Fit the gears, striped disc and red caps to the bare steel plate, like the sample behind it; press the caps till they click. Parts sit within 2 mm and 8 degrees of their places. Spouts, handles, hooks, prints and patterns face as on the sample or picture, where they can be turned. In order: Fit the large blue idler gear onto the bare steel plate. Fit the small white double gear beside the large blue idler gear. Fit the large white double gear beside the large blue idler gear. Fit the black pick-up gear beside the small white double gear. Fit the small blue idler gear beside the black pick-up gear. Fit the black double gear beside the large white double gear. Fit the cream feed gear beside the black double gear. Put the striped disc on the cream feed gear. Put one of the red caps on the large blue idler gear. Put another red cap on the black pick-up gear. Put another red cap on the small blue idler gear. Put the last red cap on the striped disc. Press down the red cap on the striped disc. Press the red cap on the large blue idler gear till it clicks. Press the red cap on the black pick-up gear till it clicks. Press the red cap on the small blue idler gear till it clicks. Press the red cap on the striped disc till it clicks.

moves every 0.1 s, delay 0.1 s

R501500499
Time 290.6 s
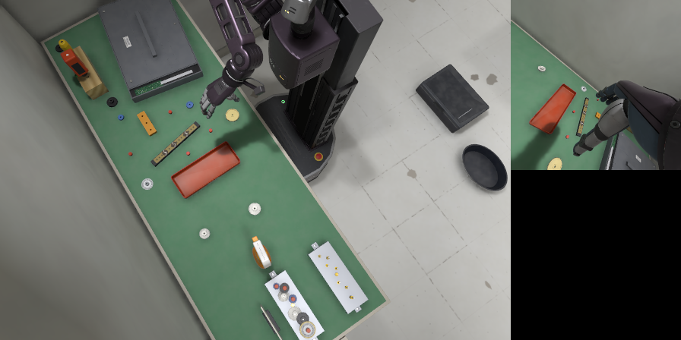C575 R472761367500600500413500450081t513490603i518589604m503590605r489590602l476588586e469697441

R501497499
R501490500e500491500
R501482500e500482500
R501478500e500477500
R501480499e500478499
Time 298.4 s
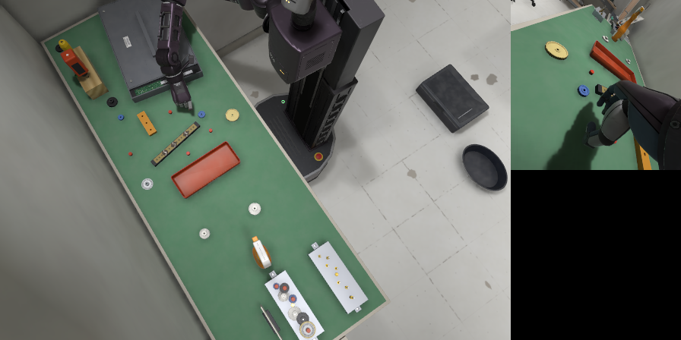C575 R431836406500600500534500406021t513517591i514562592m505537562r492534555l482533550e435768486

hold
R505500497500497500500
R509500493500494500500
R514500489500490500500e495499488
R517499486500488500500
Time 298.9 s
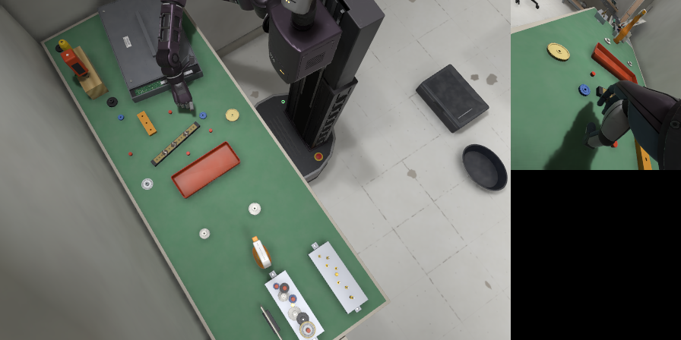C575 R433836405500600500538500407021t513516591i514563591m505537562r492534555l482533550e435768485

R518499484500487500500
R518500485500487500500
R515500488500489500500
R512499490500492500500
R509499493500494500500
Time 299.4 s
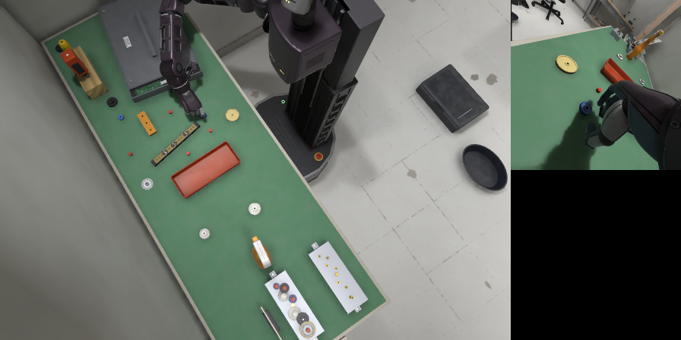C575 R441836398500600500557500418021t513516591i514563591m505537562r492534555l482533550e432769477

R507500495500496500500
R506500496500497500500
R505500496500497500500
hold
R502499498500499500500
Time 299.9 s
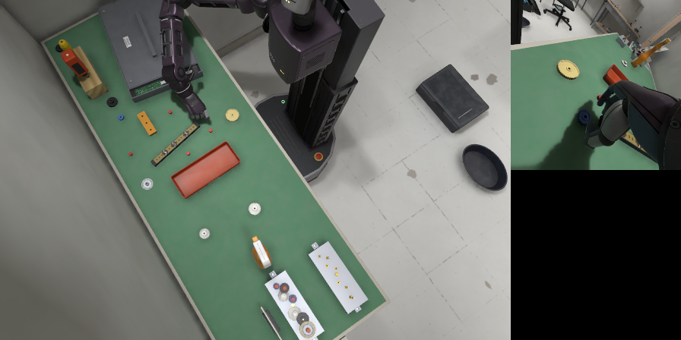C575 R444836395500600500563500423021t513516591i514563591m505537562r492534555l482533550e431770473

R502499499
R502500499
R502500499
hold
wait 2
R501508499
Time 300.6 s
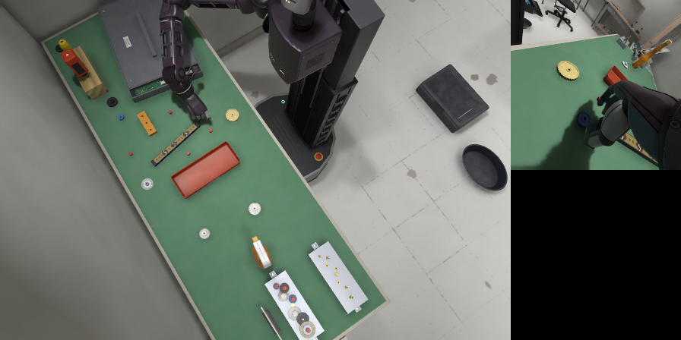C575 R445836395500600500564500423021t513516591i514563591m505537562r492534555l482533550e431770473

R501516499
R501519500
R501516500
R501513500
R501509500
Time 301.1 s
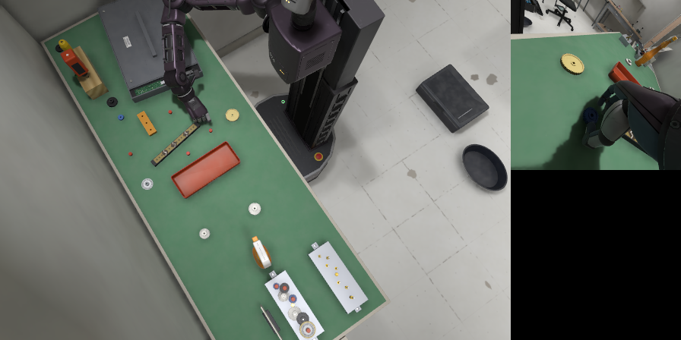C575 R445843395500600500564500423021t513516591i514563591m505537562r492534555l482533550e432774471

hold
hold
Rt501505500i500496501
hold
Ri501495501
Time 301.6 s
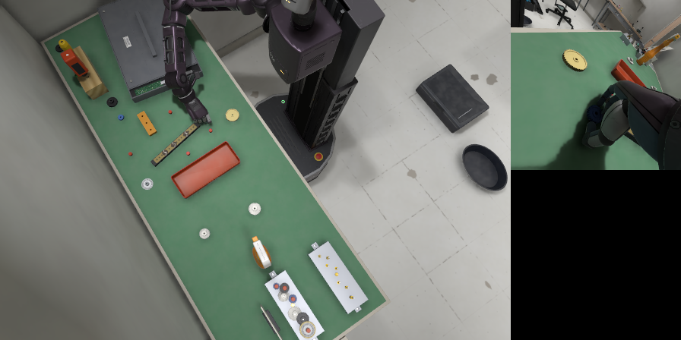C575 R445845395500600500564500423019t514518591i514562591m505537562r492534555l482533550e432775471

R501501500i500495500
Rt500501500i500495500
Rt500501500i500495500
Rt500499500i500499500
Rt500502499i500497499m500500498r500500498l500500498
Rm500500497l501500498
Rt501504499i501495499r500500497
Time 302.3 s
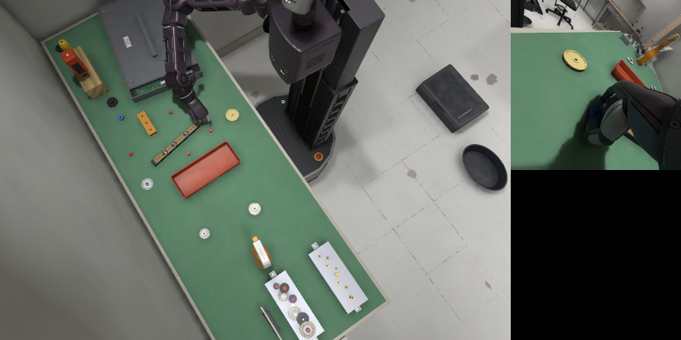C575 R445845395500600500564499423014t514520591i514557591m505537562r492534555l482533550e432775471

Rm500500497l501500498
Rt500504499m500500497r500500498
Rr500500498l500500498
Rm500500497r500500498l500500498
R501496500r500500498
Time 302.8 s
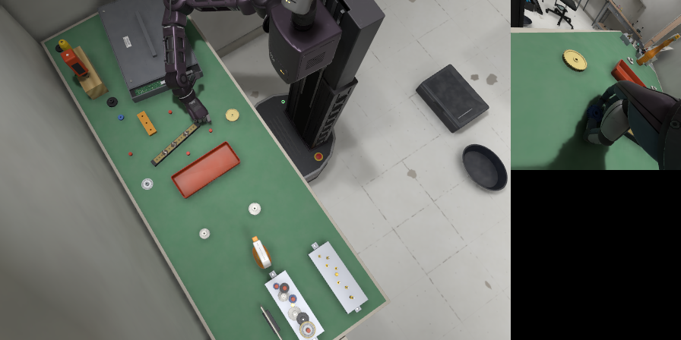C575 R445845395500600500564500423013t514521590i515556591m505537557r492534552l483533547e432775471

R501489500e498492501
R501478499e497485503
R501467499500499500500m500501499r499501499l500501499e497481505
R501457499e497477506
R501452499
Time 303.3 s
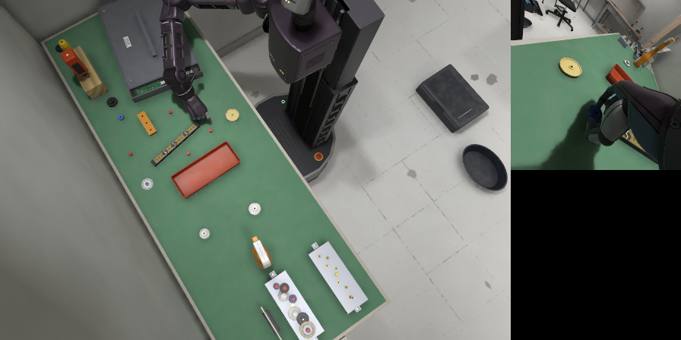C575 R445837395500600500564500423013t514522590i515556592m505537555r492534550l482533545e431770472

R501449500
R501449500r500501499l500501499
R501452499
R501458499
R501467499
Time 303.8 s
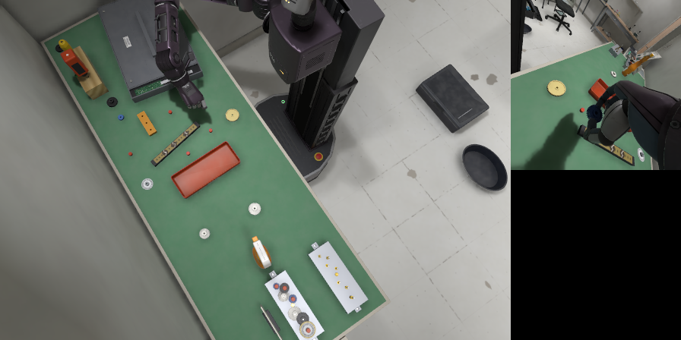C575 R445812395500600500564500424013t514522590i515556592m505538554r491535548l482535544e431758476

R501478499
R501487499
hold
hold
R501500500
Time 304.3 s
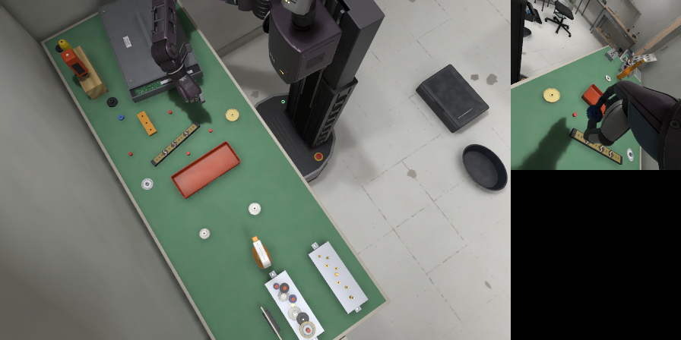C575 R445801395500600500565500424013t514522590i515556592m505538554r491535548l482535544e431754476

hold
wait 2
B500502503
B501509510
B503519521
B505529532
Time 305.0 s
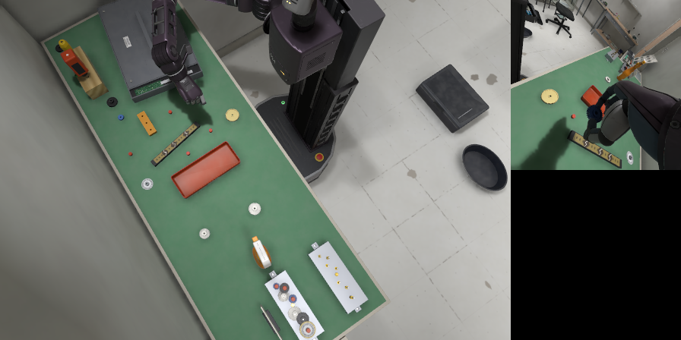C575 R446801391501600499566499425013t514522590i515556592m505538554r491535548l482535544e431754474

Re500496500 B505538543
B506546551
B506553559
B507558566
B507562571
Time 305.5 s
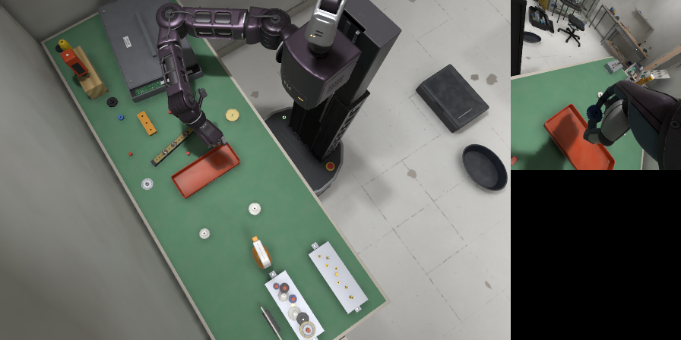C575 R466801351501600500579499439013t514522590i515556592m505538554r491535548l482535544e434753433

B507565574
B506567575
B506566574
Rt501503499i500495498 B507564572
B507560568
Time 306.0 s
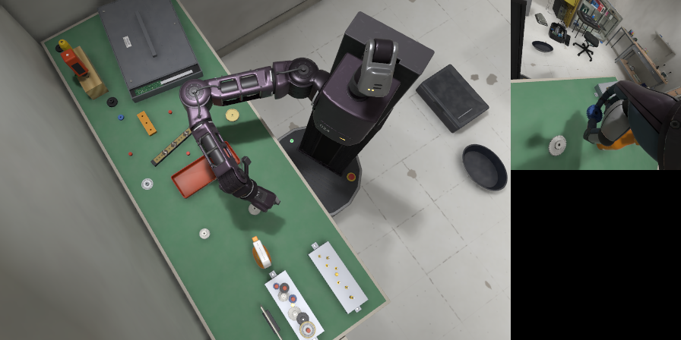C575 R509801301500600500593500464013t514522590i515556592m505538554r491535548l482535544e454753372

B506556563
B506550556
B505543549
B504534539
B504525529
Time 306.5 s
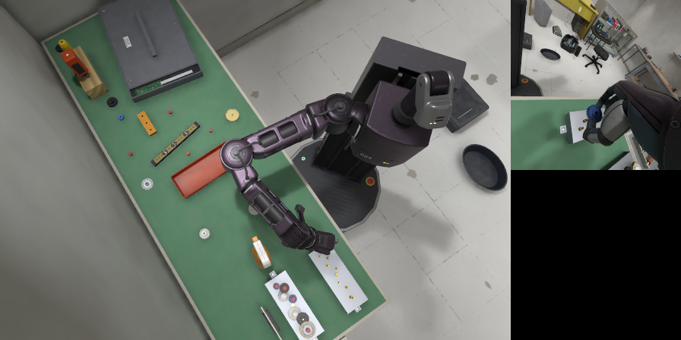C575 R550801272500600500599500485013t515522590i514556591m505538554r491535548l482535544e483753327

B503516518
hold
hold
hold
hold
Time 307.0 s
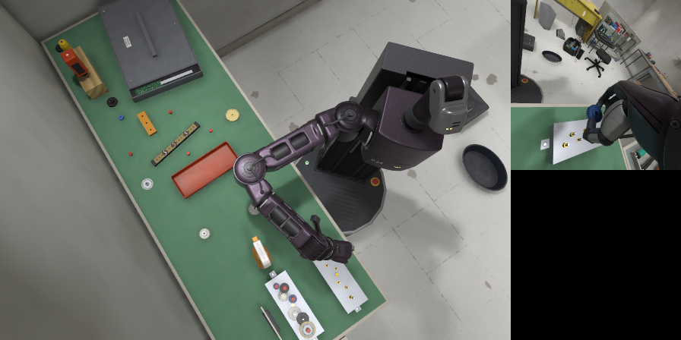C575 R558801268500600500599500489013t515522590i514556591m505538554r491535548l482535544e492753317

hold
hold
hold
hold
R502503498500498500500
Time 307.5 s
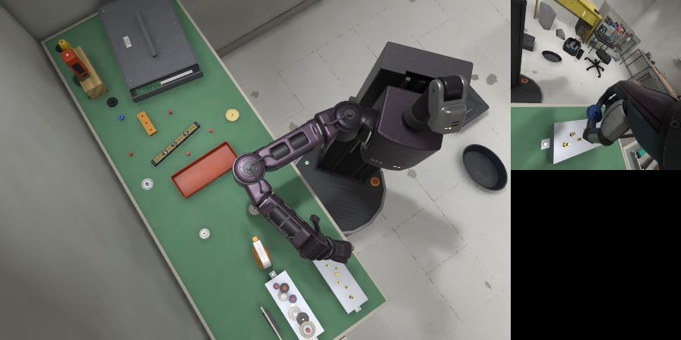C575 R559801267500600500599500489013t515522590i514556591m505538554r491535548l482535544e492753317

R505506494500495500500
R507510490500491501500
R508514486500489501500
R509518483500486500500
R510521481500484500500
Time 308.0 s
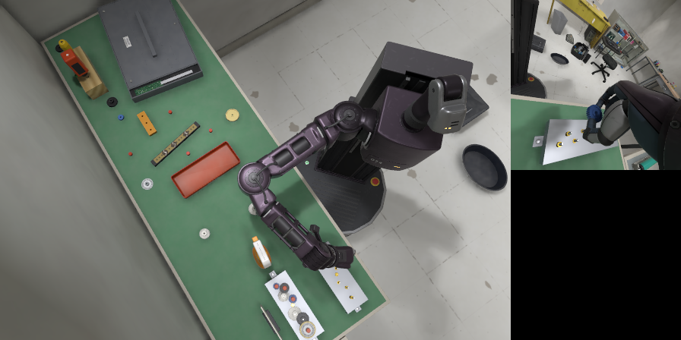C575 R561806263500600500600500503013t515522590i514556591m505538554r491535548l482535544e495755311

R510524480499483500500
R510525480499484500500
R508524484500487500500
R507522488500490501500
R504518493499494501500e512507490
